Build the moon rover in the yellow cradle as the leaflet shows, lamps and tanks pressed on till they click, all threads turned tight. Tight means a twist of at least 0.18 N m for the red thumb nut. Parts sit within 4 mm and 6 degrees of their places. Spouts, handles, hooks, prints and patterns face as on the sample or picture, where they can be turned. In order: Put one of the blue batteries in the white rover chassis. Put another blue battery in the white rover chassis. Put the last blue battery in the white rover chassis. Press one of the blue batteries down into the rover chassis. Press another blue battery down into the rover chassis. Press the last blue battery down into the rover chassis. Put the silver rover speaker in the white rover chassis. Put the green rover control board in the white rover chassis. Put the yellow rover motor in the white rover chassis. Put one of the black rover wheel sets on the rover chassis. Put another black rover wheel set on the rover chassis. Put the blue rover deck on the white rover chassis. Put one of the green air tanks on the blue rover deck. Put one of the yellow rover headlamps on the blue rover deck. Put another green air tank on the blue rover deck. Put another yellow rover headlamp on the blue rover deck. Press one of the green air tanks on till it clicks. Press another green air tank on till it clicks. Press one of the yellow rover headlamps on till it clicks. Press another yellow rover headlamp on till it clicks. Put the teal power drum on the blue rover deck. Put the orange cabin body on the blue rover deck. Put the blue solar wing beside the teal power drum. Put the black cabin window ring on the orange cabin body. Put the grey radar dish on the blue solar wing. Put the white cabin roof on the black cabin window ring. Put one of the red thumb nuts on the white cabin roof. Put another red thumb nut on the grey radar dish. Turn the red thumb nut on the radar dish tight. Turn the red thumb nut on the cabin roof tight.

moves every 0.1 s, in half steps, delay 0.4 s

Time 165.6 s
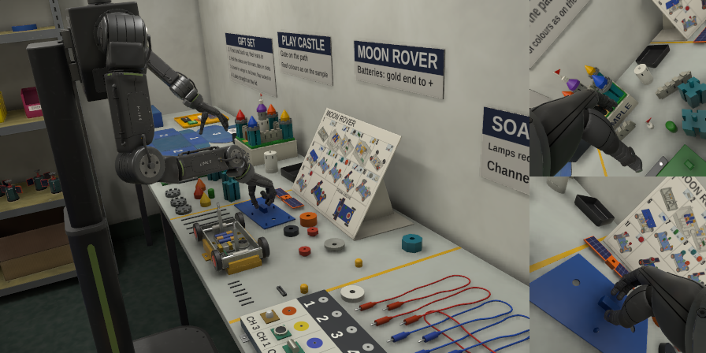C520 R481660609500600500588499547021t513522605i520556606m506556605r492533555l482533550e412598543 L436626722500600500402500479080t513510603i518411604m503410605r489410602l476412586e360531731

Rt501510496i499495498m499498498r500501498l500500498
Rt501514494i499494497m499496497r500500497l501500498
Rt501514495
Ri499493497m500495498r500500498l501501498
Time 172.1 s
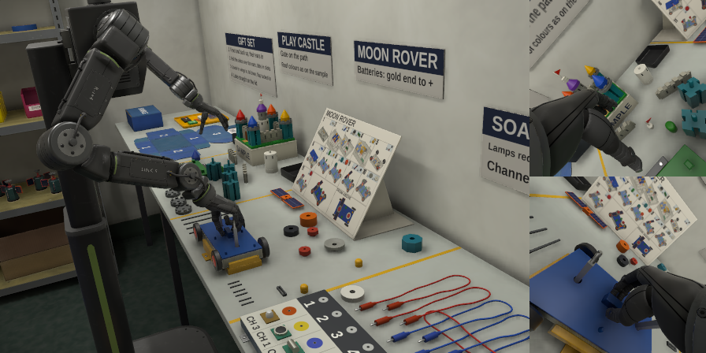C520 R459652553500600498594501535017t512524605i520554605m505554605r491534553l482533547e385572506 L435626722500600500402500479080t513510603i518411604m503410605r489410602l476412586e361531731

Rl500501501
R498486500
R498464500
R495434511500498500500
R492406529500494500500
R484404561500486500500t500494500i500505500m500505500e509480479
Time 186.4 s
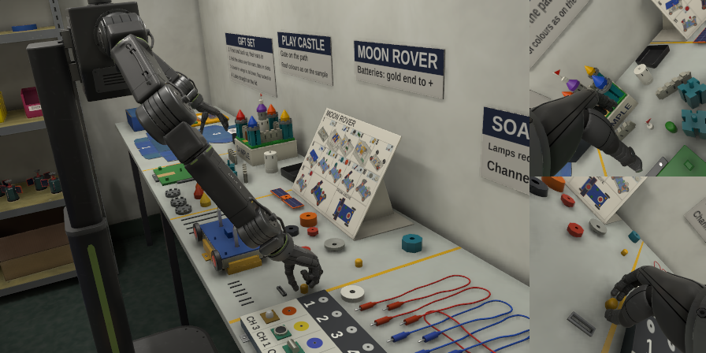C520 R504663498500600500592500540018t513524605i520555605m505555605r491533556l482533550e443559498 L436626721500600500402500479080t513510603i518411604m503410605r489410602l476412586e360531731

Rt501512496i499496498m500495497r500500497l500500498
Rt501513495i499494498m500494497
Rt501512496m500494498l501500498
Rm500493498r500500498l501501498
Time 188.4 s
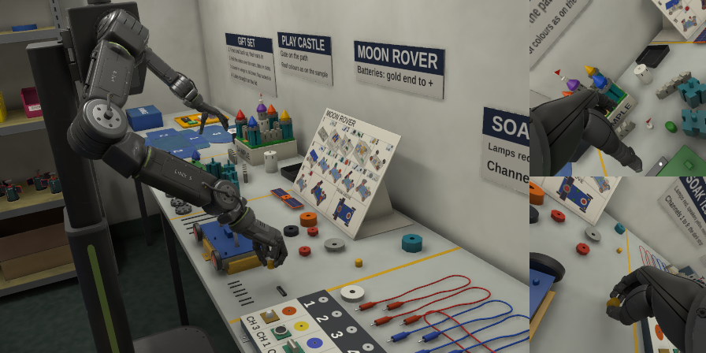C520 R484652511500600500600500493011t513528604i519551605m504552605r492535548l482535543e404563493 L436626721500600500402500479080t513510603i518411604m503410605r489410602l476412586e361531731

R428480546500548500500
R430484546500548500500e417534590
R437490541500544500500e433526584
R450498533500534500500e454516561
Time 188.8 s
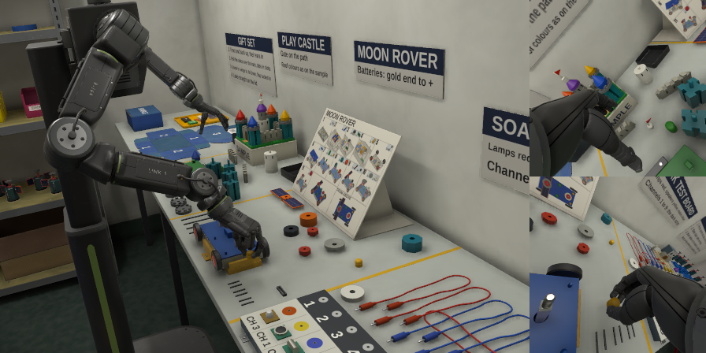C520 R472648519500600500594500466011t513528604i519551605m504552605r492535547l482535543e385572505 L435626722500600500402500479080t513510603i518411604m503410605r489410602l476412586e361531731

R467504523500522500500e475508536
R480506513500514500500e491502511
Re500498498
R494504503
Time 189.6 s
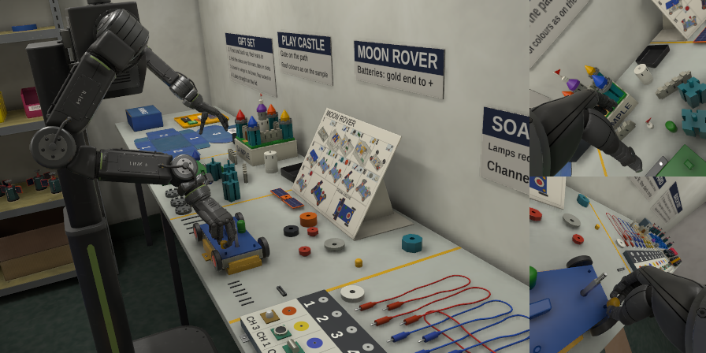C520 R459647528500600500579500439011t513528604i519551605m504552605r492535547l482535543e372576520 L435626722500600500402500479080t513510603i518411604m503410605r489410602l476412586e361531731

hold
R501502496t499510497m501495498r500501500
hold
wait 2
R502510498
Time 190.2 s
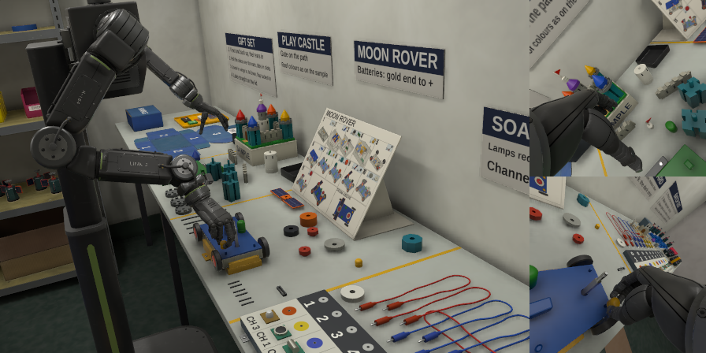C520 R458647528500600500579500439011t513528604i519551605m505552605r492535547l482535543e372576520 L435626722500600500402500479080t513510603i518411604m503410605r489410602l476412586e361531731

R504520497502500498500
R504524497
R502518500
R500514500
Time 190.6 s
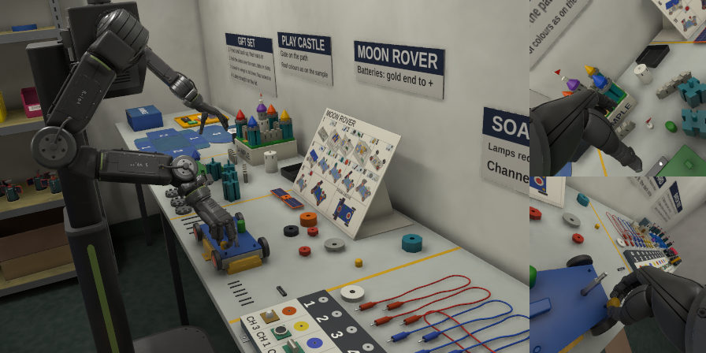C520 R459648527500600500579500439011t512528604i519551605m506552605r492536547l482535543e372577520 L435626722500600500402500479080t513510603i518411604m503410605r489410602l476412586e361531731

hold
R500506498
Rt501507498i500497499m499495498
Rt500503500i500499500m500498500
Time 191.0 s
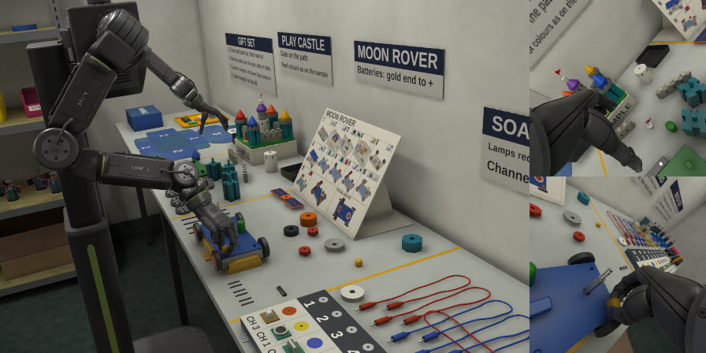C520 R459651527501600501579500439011t512528604i519551605m506552605r492536547l482535543e373578522 L435626722500600500402500479080t513510603i518411604m503410605r489410602l476412586e361531731

Rt500499500i500501500m500501500
Rt500499500i500502500m500502500
Rt500498500i500502500m500502500
Rt500498500i500503500m500503500
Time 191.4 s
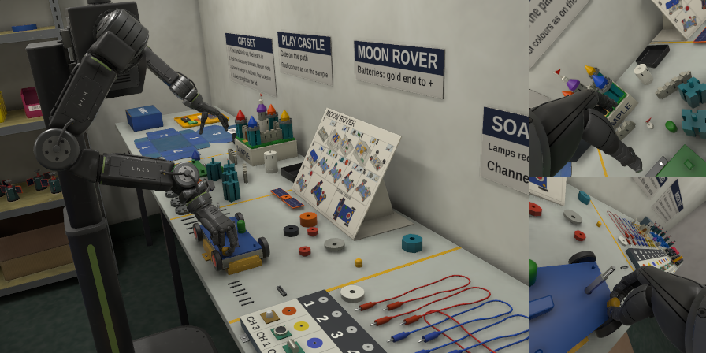C520 R459651528501600501579500439012t512527604i520551605m505552605r492536547l482535543e373578522 L435626722500600500402500479080t513510603i518411604m503410605r489410602l476412586e361531731

hold
Rt500498500r500500501l500500501
Rt501498500i500501500l501498502
Ri500501500r500498505l501497503
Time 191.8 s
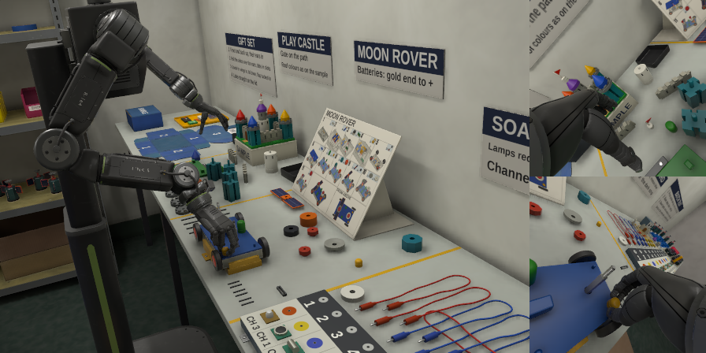C520 R459652527501600501579500439017t512525604i520554605m505555605r492536547l482535543e373578522 L435626722500600500402500479080t513510603i518411604m503410605r489410602l476412586e361531731

Ri500501500r500499503l500499503
Rr500497504l500500503
Rr500498503l500499502
Rl501499502
hold
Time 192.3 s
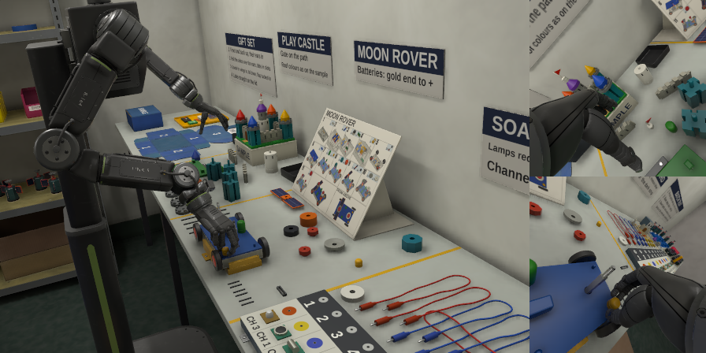C520 R459652527501600501579500439021t512523604i520556605m506556605r492535550l482533545e373578522 L435626722500600500402500479080t513510603i518411604m503410605r489410602l476412586e361531731

Rr500501501l500500501
Li501500500r500507501l500501501
Rl500500501 Lm501500500r500532497l501517506
Rr500501501 Li502500500m502500500r501553476l505544499
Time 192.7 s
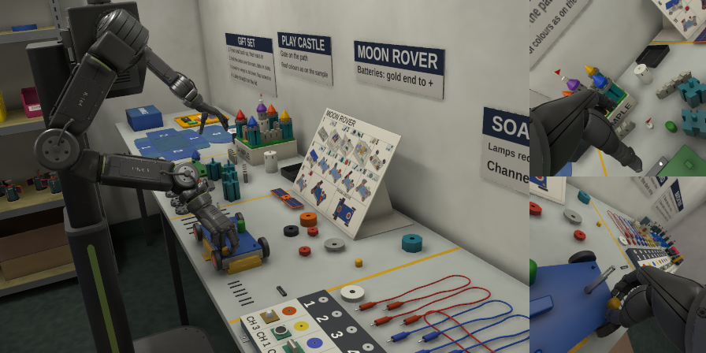C520 R459652527501600501579500439021t512522604i520556605m506556605r492533554l482532549e373578522 L435626722500600500402500479080t513510603i518411604m503410605r489410602l476412586e361531731

Rl500501501 Lr502546460l506552476
Lr501523459l504535460
Lr501504476l501511469
Lr500500493l500499486
Lr500500498l500500495
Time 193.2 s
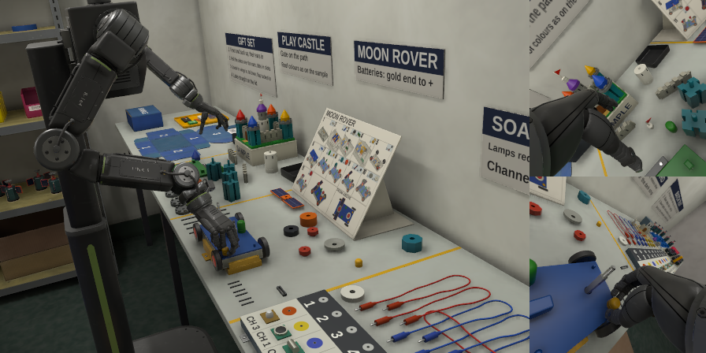C520 R459652527501600501579500439021t512522604i520556605m506556605r492534555l482532550e373578522 L435626722500600500402500479080t513510603i520411604m505410605r491462581l481456584e361531731

R500488500 L499502496500504500500t500495501i500508501m500506500r500500498
R500466500 L501506494500512500500t500489501i500514501m500511500
R506436503500494500500e498478470 L503514490500524500500t500488501i500514501m500512500
R515406508500488500500e506468453 L504522483500534500500t500488500i500511500m500512500
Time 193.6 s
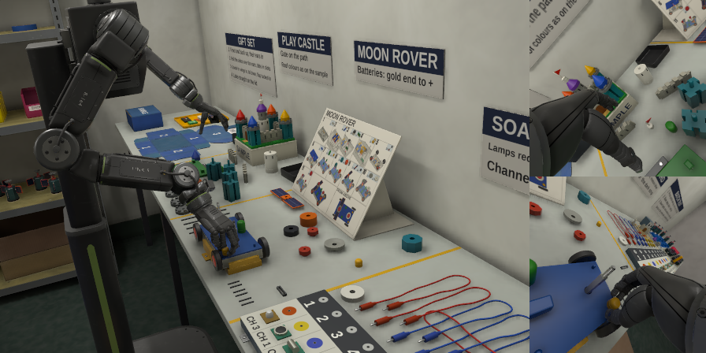C520 R459652527501600501579500439021t512522604i520556605m506556605r492534555l482533550e373578522 L435626722500600500402500479080t513511603i520411604m505410605r491467558l482467552e361531731

R528398516500476500500 L503528479500542500500t500488500i500511500m500512500
R542412527500466500500 L505530477500546500500t500488500i500510500m500512500
R551438533500458502500 L505530479500548500500t500488500m500512500
R557462537500454502500 L505530479500550500500t500496500i500505500m500505500
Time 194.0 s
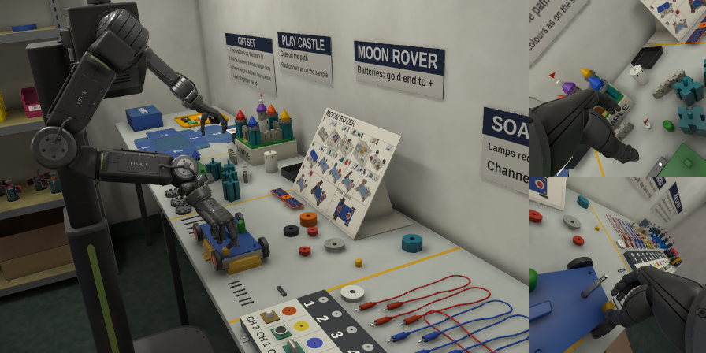C520 R460643528501600500581499441021t512522604i520556605m506556605r492534555l482533550e373575518 L436629720500600500401500490060t513498605i520427606m505424605r491466556l482468551e362531731

R559478536500454500500 L505530479500550500500t500497500i500504500m500504500
R557484537500452500500 L505532477500548500500t499500500i500501500m500501500
R557488537500452500500e584482450 L505532477502548500500t500489498i500506498m500506498r500500499l501499499
R557488537500452500500e590478451 L503532477500548500500t500498500i500501500m500501500r501500500
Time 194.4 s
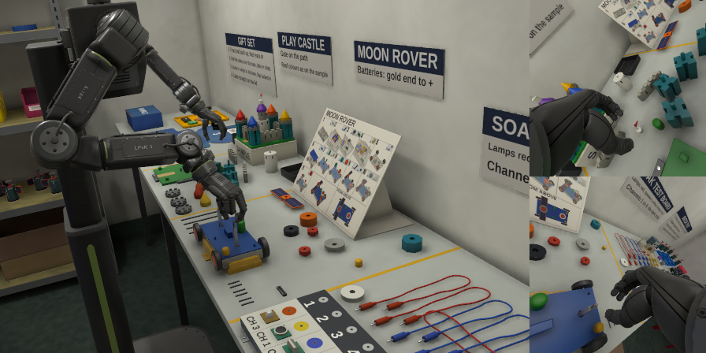C520 R468631533500600500591500459021t512522604i520556605m506556605r492534555l482533550e380572508 L437634717500600500401500517035t513485605i520437606m505437605r491466556l482468551e369532731

R557488537502454500500 L503532477500548500500t501494499i500503499m500503499r500500499
R557490537502454500500 L503532479500548500500t500503501i500498501m500498501r500500501
R557488537500452500500 L503532479500548500500r499500500
R558488539500452500500 L503534479500548500500e541532486
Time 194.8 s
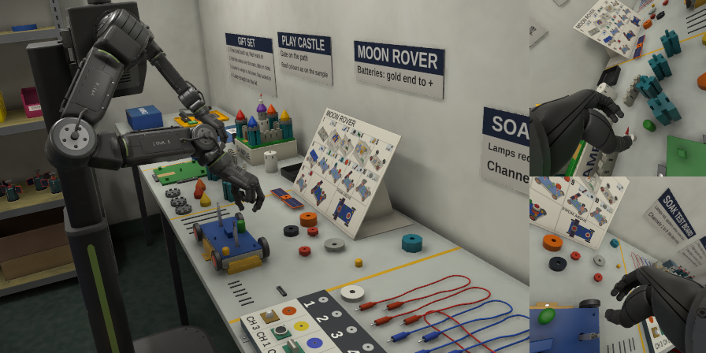C520 R478628539500600500599500486021t512522604i520556605m506556605r492534555l482533550e394569500 L438639713500600500410500544025t513479604i520442605m505441604r492466555l482467550e378534731

R558488539500452500500 L503534479500544500500t500501500e530536486
R556488537502454500500 L500534484500534500500
R556490537502454500500 L499528490500522500500r501500500
R555492535502454500500 L499518494500512500500
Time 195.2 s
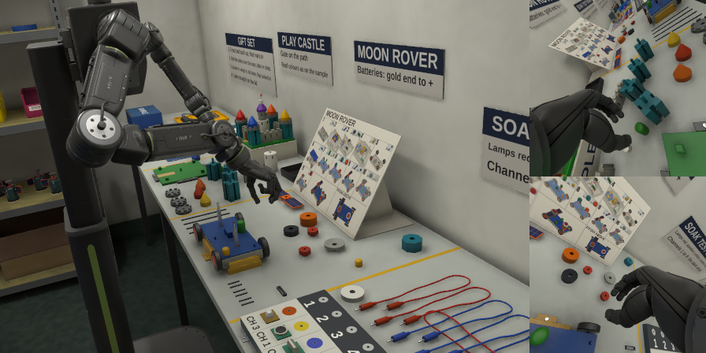C520 R488627546500600500599500513021t512522604i520556605m506556605r492534555l482533550e410565494 L439645710500600500426500567029t512482605i520440606m505439605r491466556l482467550e386537729

R551496531500458498500
R539504523500468498500
R526506515500478498500
hold
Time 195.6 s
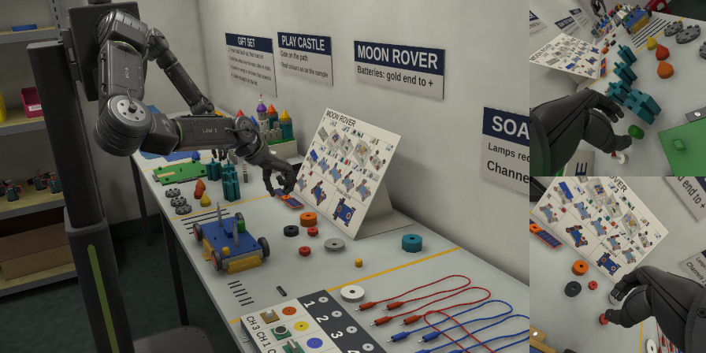C520 R498626552499600500592501540021t512522604i520556605m506556605r492534555l482533550e426559492 L439650708500600500438500578029t512482605i520440606m505439605r492466555l482467550e389543727

R503502504
hold
R498500500
hold
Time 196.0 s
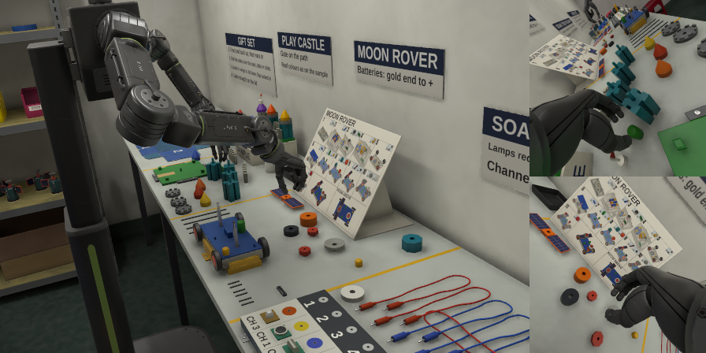C520 R504626555500600499585500553021t512522604i520556605m506556605r492534555l482533550e434556493 L439650708500600500438500579029t512482605i520440606m505439605r492466556l482467550e390543727

hold
hold
R496498501
hold
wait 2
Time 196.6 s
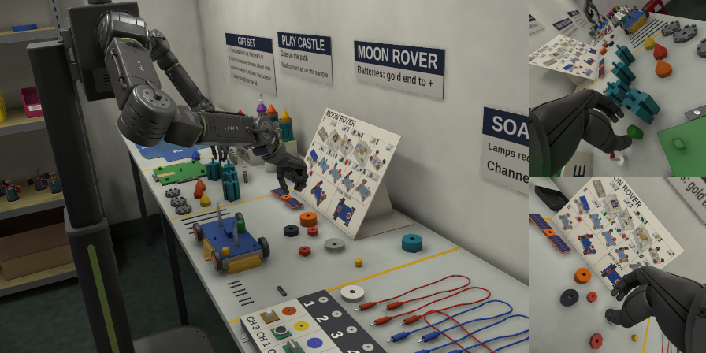C520 R504627555500600500584500554021t512522604i520556605m506556605r492534555l482533550e434557493 L439650708500600500438500579029t512482605i520440606m505439605r492466556l482467550e390543727

R498498500 L498514500
L496528501500500498500
L496540501
L498544500
L498540500
L498534498t500497500i500504500m500503500
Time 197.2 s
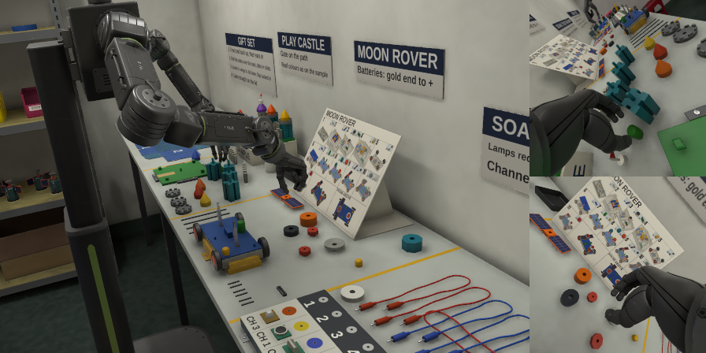C520 R503627556500600500584500554021t512522604i520556605m506556605r492534555l482533550e434557493 L439652708500600500438500579029t512482605i520440606m505439605r492466556l482467550e390545726

L500522498502500500500t500495500i500506500m500505500
L499514496t500495500i500506500m500505500
Lt500495500i500505500m500505500
L500502498t500496500m500505500
